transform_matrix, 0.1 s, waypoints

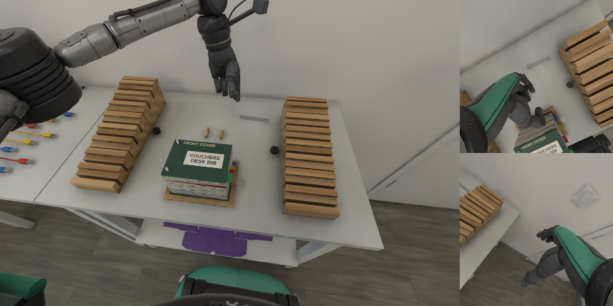R 404 -404 258, 1 1 -100, 100 0 1, 96, tips 15 -12 123, 21 106 124, 4 106 125, -13 107 122, -28 104 102. L 547 55 142, -66 -24 -71, -74 3 67, 22, tips 16 -22 107, 16 -74 108, 6 -43 74, -10 -40 66, -21 -39 59. Base. Head 8 45. Camera 143 11 464, 59 10 -80, 14 -99 -2
right matrix: -0.005 1.000 0.010 0.404 1.000 0.005 0.012 -0.404 0.012 0.010 -1.000 0.258; gripper: 0.096; thumb: 0.015 -0.012 0.123; index: 0.021 0.106 0.124; middle: 0.004 0.106 0.125; ring: -0.013 0.107 0.122; little: -0.028 0.104 0.102
left matrix: 0.147 -0.738 -0.658 0.547 -0.969 0.025 -0.245 0.055 0.197 0.674 -0.712 0.142; gripper: 0.022; thumb: 0.016 -0.022 0.107; index: 0.016 -0.074 0.108; middle: 0.006 -0.043 0.074; ring: -0.010 -0.040 0.066; little: -0.021 -0.039 0.059
base: 0.000 0.000 0.000
head: 0.139 0.785

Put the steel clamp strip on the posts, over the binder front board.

left matrix: 0.086 -0.830 -0.550 0.559 -0.983 0.018 -0.181 0.048 0.160 0.557 -0.815 0.130; gripper: 0.020; thumb: 0.017 -0.023 0.106; index: 0.017 -0.069 0.107; middle: 0.006 -0.044 0.074
base: 0.000 0.000 0.001
head: 0.140 0.784
